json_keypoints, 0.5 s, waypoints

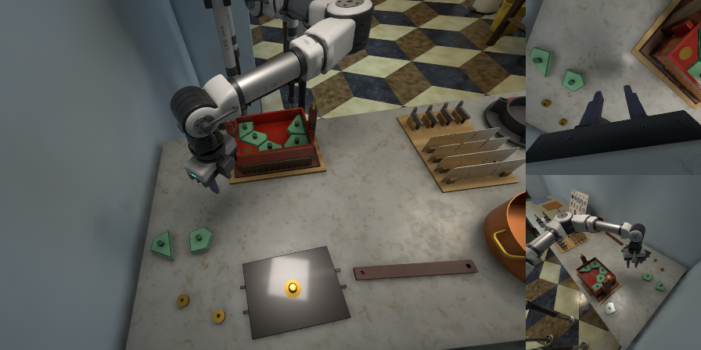R 758 -174 150, -4 -6 -100, -79 61 0, 38. Base. Camera 1078 -57 623, -56 -2 -83, 9 99 -9
{"arm": {"points": [762.9, -167.2, 269.7, 780.5, -191.6, 150.0, 735.0, -156.2, 150.0]}, "base": [0.0, 0.0, 0.000]}

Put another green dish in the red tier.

{"arm": {"points": [841.7, -252.7, 235.0, 870.9, -256.9, 115.2, 813.6, -250.7, 114.9]}, "base": [0.2, 0.2, 0.000]}
